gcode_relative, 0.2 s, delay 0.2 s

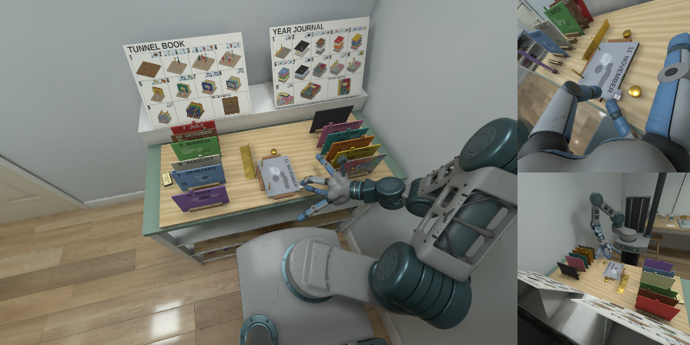R 331 -81 72, 51 67 -55, -15 -55 -82, 16, tips 0 -18 157, 122 0 140, 0 18 157, -122 0 140. Base. Head -10 58. Camera 7 151 737, 52 -9 -85, -17 -99 0

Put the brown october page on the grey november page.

G91 G1 X30.3 Y23.9 Z16.9 A-2.6 B-4.8 C10.1 S16.4
